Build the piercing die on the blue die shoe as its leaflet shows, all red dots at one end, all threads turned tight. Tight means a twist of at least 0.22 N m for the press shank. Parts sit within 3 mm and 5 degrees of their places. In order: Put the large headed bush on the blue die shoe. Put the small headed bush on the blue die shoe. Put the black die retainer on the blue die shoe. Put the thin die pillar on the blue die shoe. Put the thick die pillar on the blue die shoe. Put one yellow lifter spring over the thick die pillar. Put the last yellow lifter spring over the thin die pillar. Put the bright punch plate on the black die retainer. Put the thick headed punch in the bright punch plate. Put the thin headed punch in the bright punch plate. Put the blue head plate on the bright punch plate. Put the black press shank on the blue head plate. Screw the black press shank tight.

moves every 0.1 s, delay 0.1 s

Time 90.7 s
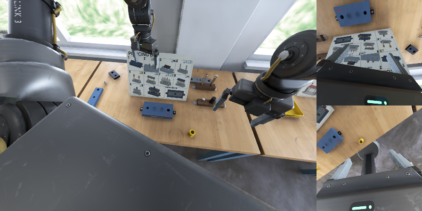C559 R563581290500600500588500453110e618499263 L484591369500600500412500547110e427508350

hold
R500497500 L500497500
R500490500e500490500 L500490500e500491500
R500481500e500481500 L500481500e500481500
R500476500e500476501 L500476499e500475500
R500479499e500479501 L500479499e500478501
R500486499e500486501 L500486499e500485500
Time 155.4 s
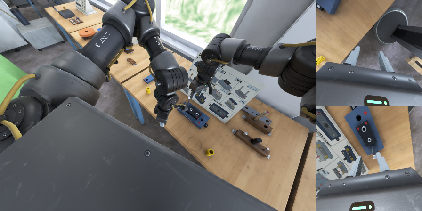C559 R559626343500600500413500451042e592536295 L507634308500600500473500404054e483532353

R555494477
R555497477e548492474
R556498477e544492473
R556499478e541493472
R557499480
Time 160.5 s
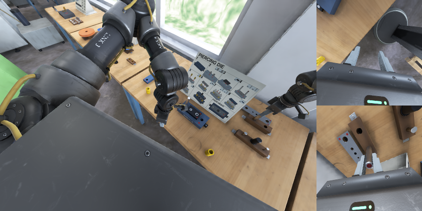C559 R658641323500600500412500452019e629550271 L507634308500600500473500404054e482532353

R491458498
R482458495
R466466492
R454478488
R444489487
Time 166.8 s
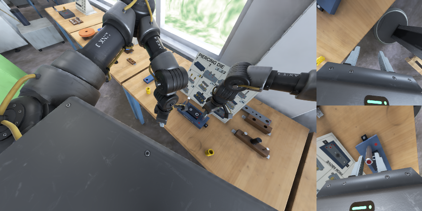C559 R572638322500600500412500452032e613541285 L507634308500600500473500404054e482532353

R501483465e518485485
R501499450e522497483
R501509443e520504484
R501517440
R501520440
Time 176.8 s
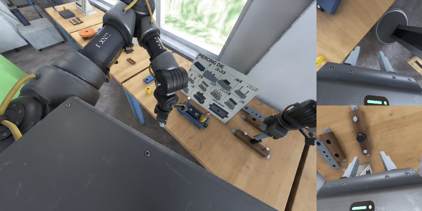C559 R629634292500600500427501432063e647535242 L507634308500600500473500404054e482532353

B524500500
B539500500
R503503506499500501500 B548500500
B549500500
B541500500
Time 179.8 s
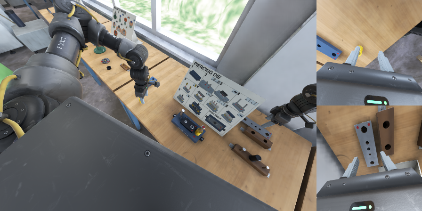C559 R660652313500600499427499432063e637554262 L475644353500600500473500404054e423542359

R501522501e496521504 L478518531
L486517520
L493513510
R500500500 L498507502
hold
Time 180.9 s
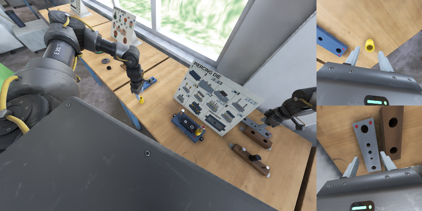C559 R660658313500600500427500432063e636559264 L468652363500600500473500404054e418549358

L500526499
L500519500
hold
hold
hold
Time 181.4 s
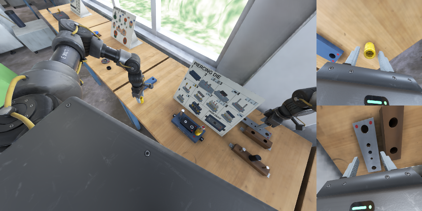C559 R660658313500600500427500432063e636559263 L468661362500600500473500404054e419554358

L500500500500500500460
L500500500500500500460
L500500500500500500460
hold
hold
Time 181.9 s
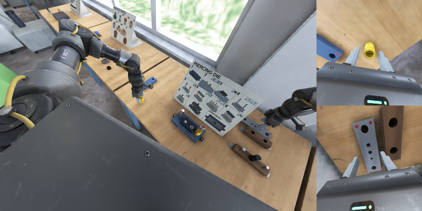C559 R660658313500600500427500432063e636559263 L467661362500600500473500404052e419554358

L500500500500500500460
L500500500500500500463
hold
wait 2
L502493499
L507485496
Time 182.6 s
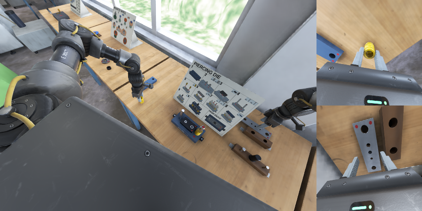C559 R660658313500600500427500432063e636559264 L467661362500600500473500404031e419554358

L518474490
L529468483
L540466478
L546468475e542479508
L548471474e549480506
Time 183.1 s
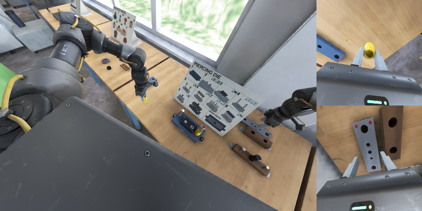C559 R660658313500600500427500432063e636559264 L480648356500600500473500404031e430547360

L549472473e550480504
L548474472e550483501
L548472473
L548473473
L548472473
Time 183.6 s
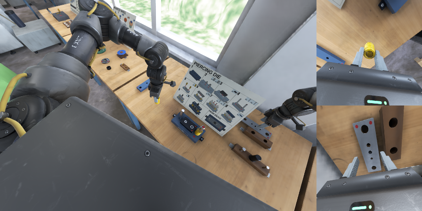C559 R660657313500600500427500432063e636559263 L502635343500600500473500404031e454537361

L548473473
L548474474
L548476474e549479483
L546478475e548473478
L539488478e542480479
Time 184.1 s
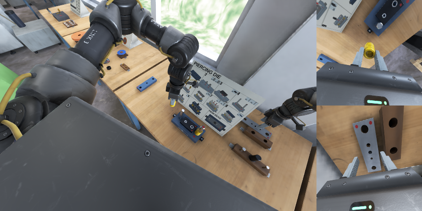C559 R660658313500600500427500432063e635559263 L525623331500600500473500404031e477528354

L532498482e533493484
L519508489e520505492
L508512496e511510497
L500511500e502507501
L499507500
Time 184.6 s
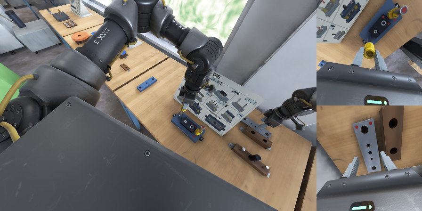C559 R660658313500600500427500432063e635559264 L536624325500600500473500404031e487528350

hold
hold
hold
hold
hold
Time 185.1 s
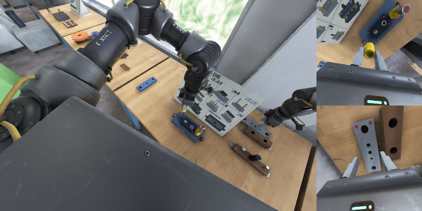C559 R660658313500600500427500432063e635559264 L536625325500600500473500404031e487529350

hold
L500501500
L500502500
L499506500
L499511500
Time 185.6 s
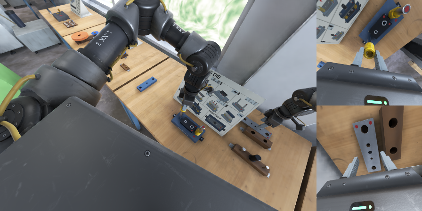C559 R660658313500600500427500432063e635559264 L536626325500600500473500404031e487530350

L499519500
L500526500
L500531500
L500533500
L500535500
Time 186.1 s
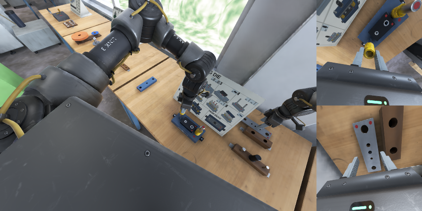C559 R660658313500600500427500432063e636559264 L536637325500600500473500404031e489539351

L500534500
L499531500
L499526500
L499518499
L500510500
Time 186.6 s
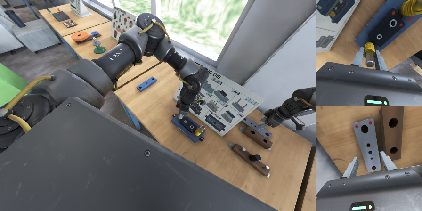C559 R660658313500600500427500432063e636559263 L536651325500600500473500404031e491550350

L500504499
hold
hold
L500500500500500500513
hold
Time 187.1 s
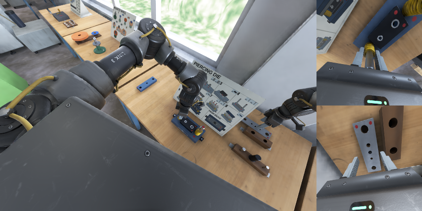C559 R660658313500600500427500432063e636559264 L536653325500600500473500404031e491551350

hold
hold
hold
hold
R499506499 L499492500
R499513499 L498484502500499500534
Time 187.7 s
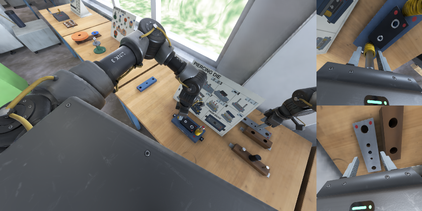C559 R660658313500600500427500432063e635559264 L536653325500600500473500404044e491550350

R498522498 L494476509500496500500
R499525499 L488475517499491500500
R499523499 L478482530500487500500
R499515501500500500460 L470492540500484500500e460490517
R499507501500500500460 L465500547500483500500e457496516
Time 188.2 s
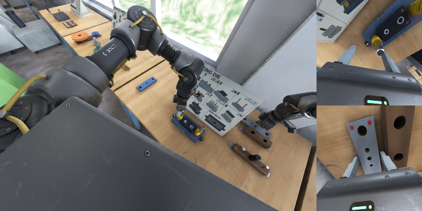C559 R659668313500600500427500432063e632567266 L528644335500600500487500401078e480543355

R500502500500500500460 L464502548500483500500e455498515
R500500500500500499460 L465504547500483500500e458500512
R501500500500500499490 L466504546500484500500e459503510
R500500500500500500490 L465505546500484500500e463503507
R500500500501500500490 L464505547500484500500
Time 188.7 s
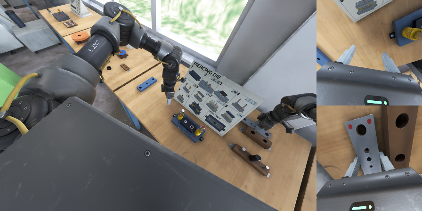C559 R659669313500600500427500432056e632568266 L512646357500600500515500401078e460544361

L465505548500484500500
L465505548500484500500
L466505547501484500500
L465504547501484500500
L466505546500484500500
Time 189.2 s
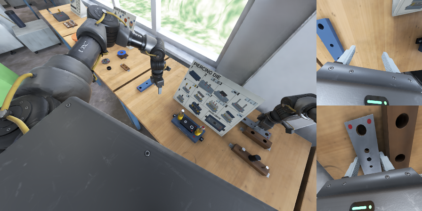C559 R659669313500600500427500432056e632568266 L495648380500600500540500409078e446546362

L466505546500484500500
L466507545500484500500
L468508543501484500500
L472512539501485500500
L477515532501486500500
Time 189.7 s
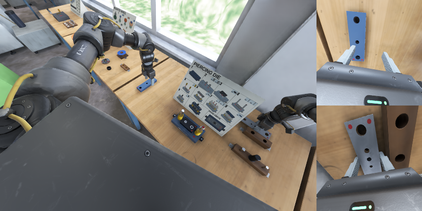C559 R659669313500600500427500432056e632568266 L479652401501600500563499422078e442552362

L485516520500490501500
L492513510
L499507503501498500500
hold
hold
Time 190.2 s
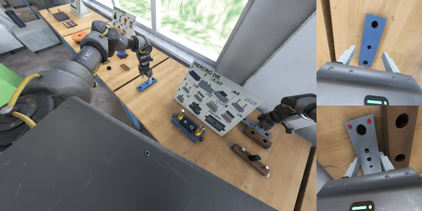C559 R659669313500600500427500432056e632568266 L475657406500600500570500429078e444557362

hold
L500500500
hold
R501496500
R501490500
R501477500
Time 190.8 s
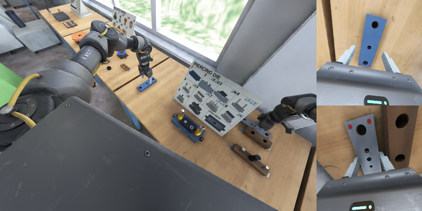C559 R659669312500600500427500431056e632567265 L475657406500600500570500429078e444556361

R500462500
R499448500
R498436499
R498431500
R499431501
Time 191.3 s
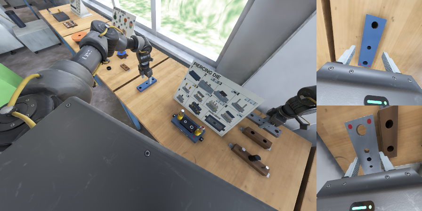C559 R659647313500600500427500432056e638551260 L475657406500600500570500429078e444556361

R499433500
R500433500
R499432500
R498432500
R497432499e491458498
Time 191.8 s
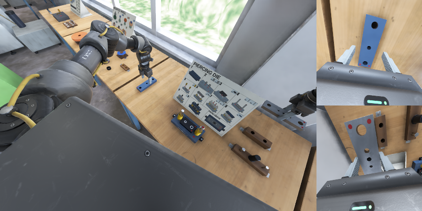C559 R659618313500600500427500432056e639532256 L475657406500600500570500429078e444556361

R495433500e488457498
R488437500e486456498
R476442501e486457495
R462456500e488461492
R449475500500499500500e493473490
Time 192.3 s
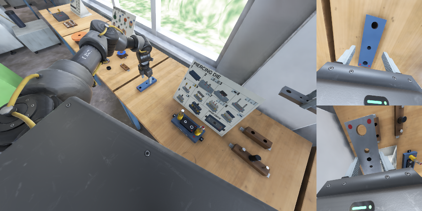C559 R652591313500600500427500432056e633513254 L475657406500600500570500429078e443556361

R441494499e498487493
R439508500e500498498
R440515500e500504504
R440518500e498507509
R440518500e495507514
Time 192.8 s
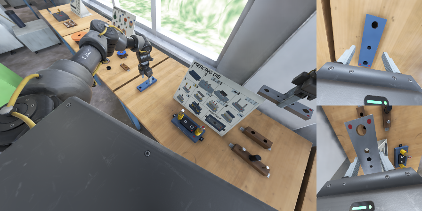C559 R625595313500600500427500431056e633511253 L475657406500600500570500429078e444556361

R439518500e492508518
R439518500e489508522
R440517500e485509525
R440518500e482510528
R440518500500499500500e478510531
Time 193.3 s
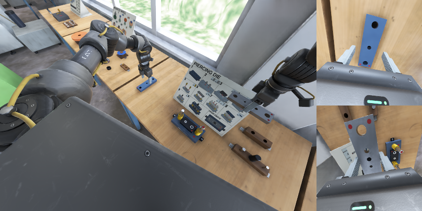C559 R597606313500600500427500431056e628516264 L475657406500600500570500429078e444556361

R440518500e475510532
R440518499e471511533
R441517499e468513533
R442517499e466512532
R444518499e464514531
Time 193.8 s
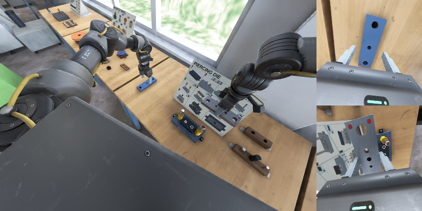C559 R570616313501600500428500431056e614522279 L475657406500600500570500429078e444556361

R446520500e462517530
R453521500e465519526
R462524499e470521521
R476522499e480519514
R488518499e489515508
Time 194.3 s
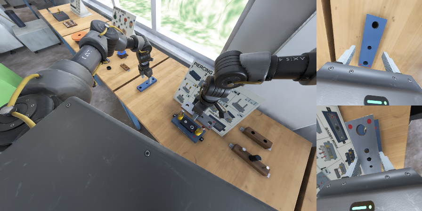C559 R549628313500600500428500431056e600532291 L476657406501600500570500429078e444556361

R497511499e494509504
R500506499e499505501
R500501499e500502500
R499498499
hold
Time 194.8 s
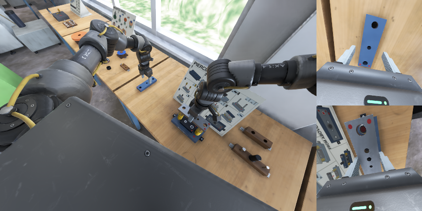C559 R548633313500600500428500431056e598536292 L475656406500600500570500429078e444556361

hold
hold
R500497498
R500498498
R500502498
R500506498
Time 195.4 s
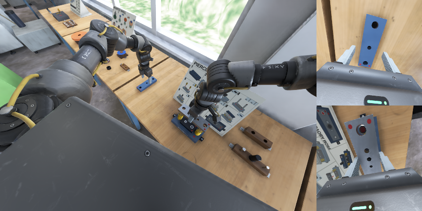C559 R548633312500600500428500431056e598536292 L475656406500600500570500429078e444556361

R500515498
R500522499
R500527499e496521504 Le500500500
R500526499e496518503
R500518499e497511502
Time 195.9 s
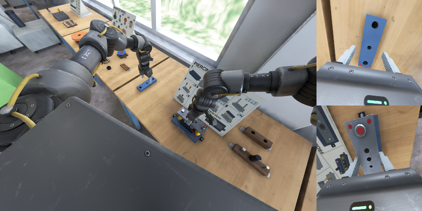C559 R548646312500600500428500431056e597545293 L475657406500600500570500429078e444556361

R500508499
R499500499
hold
hold
hold
R500500499500500500513
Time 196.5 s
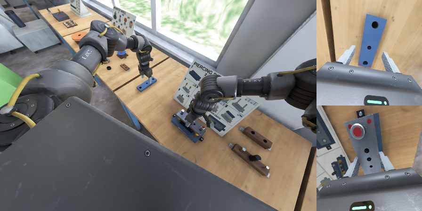C559 R548649312500600500428500431056e597547294 L475657406500600500570500429078e444556361

hold
hold
hold
hold
hold
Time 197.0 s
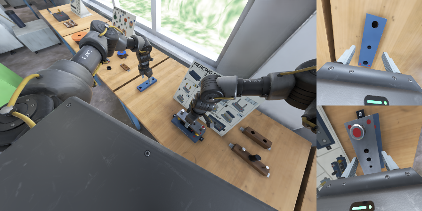C559 R548649312500600500428500431069e597548294 L475657406500600500570500429078e444556362

R500500500
R500498500
R500492500
R502484498500500500469
R510477491
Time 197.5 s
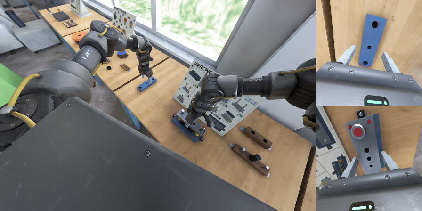C559 R548646312500600500428500431063e597546293 L475657406500600500570500429078e444556362

R519475482
R531482472
R539491465
R545499461
R546502462
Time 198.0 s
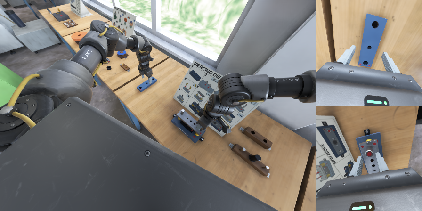C559 R563639300500600501428500431038e614540284 L475657406500600500570500429078e444556362

R547504464e545499464
R549504467e542498461
R551504471
R553503474
R555504478
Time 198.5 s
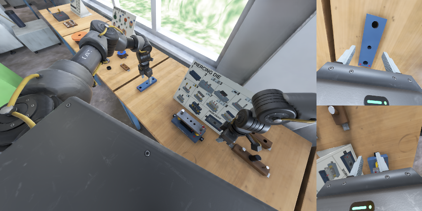C559 R587641285500600500428500431038e635540265 L475657406501600500570500429078e444556362

R556504481
R555505484
R552506486
R547511489
R540515490e514516466
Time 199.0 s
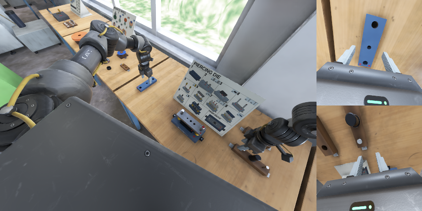C559 R612644278500600500428500431038e648542242 L475657406500600500570500429078e444556362

R526516493
R513513497
R503507500
hold
hold
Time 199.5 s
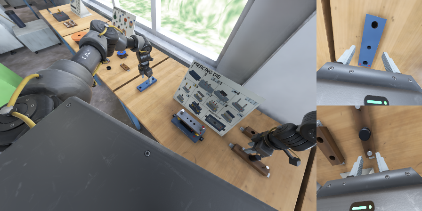C559 R619649276500600500428500431038e651547236 L475656406500600500570500429078e444556362

hold
hold
R500509500
R499518500500499500500
R499523499
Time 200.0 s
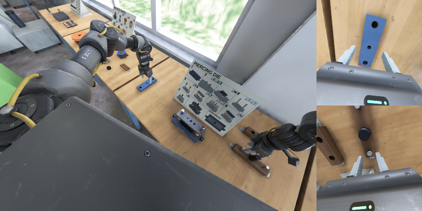C559 R619652276500600500428500430038e650549237 L475656406500600500570500429078e444556362

R500518500
R500511500
hold
hold
R500499500500500500462
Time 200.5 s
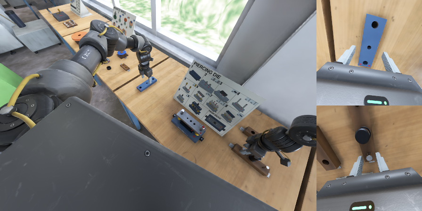C559 R618657276500600500429500430038e650552238 L475656406500600500570500429078e444556362

hold
hold
hold
hold
hold
hold
